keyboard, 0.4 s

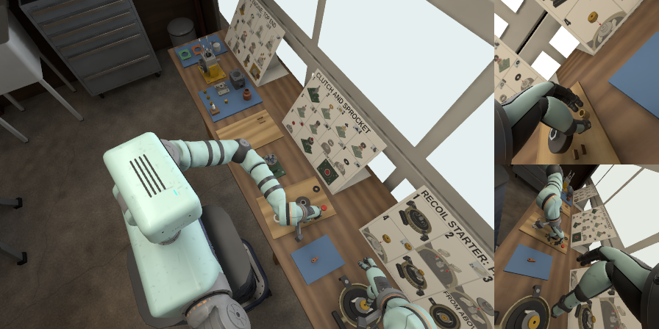R 267 818 72, 0 100 0, 3 0 100, 81, tips 13 -10 103, 18 89 104, 3 90 105. L 179 1040 319, 5 100 3, -90 5 -44, 26, tips 13 -20 105, 20 -59 105, 5 -58 105. Base. Camera 1950, -5 88 48, 100 6 0

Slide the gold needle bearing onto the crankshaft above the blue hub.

L> f1 x7 thumb 0 -5 0 index 0 3 0 middle 0 2 0
